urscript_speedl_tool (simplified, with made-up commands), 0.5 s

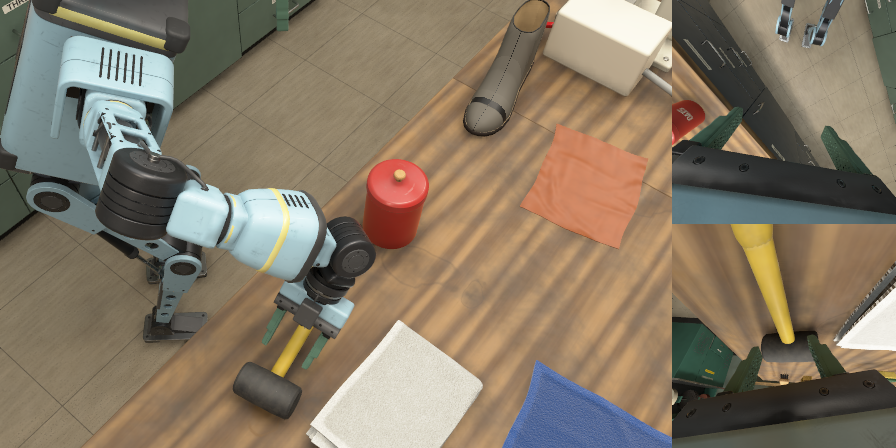R -32 1021 452, -41 80 -43, 87 20 -45, 64. L -68 809 1042, 0 100 0, -12 0 99, 110. Camera 1087, 4 83 56, 100 -4 0

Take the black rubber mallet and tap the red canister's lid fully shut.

right: speedl(in_tool([0.026, 0.005, -0.020, -0.01, 0.00, -0.01]), a=5)
right: rq_move(106)
left: speedl(in_tool([0.000, 0.000, 0.000, 0.00, 0.00, 0.00]), a=5)
left: rq_move(0)
